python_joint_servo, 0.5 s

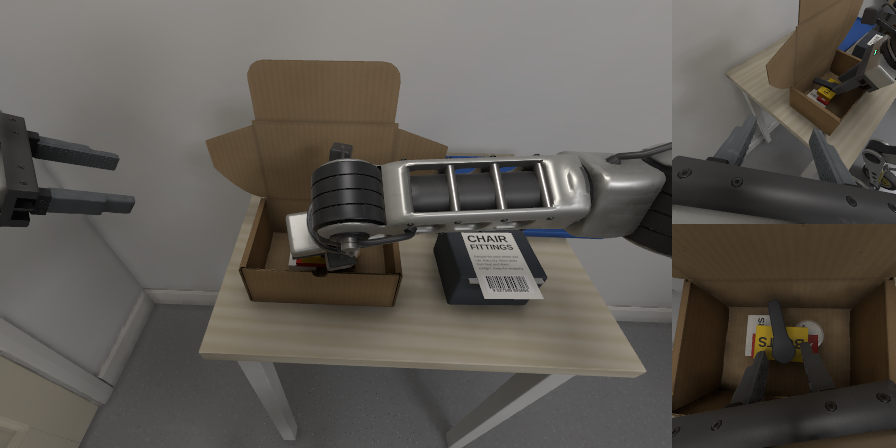R joints 78 16 -91 112 -132 86 82, 427 26 67, 48 12 -87, 25 -97 0, 39. L joints 4 53 23 128 -92 83 -31, 402 275 203, 55 -56 -62, -80 -57 -20, 64. Torso joints 341. Base. Head 2 46. Camera 120 3 435, 69 3 -72, 4 -100 0
right.servo_j([1.364, 0.287, -1.596, 1.950, -2.298, 1.492, 1.434])
right.gripper.move(0.039)
left.servo_j([0.072, 0.918, 0.409, 2.240, -1.611, 1.444, -0.534])
left.gripper.move(0.064)
torso.move(0.341)
base.move(0.000, 0.000, 0.000)
head.move(0.039, 0.806)

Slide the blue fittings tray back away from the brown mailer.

right.servo_j([1.457, 0.517, -1.510, 2.143, -2.195, 1.530, 1.390])
left.servo_j([0.073, 0.918, 0.409, 2.240, -1.611, 1.444, -0.533])
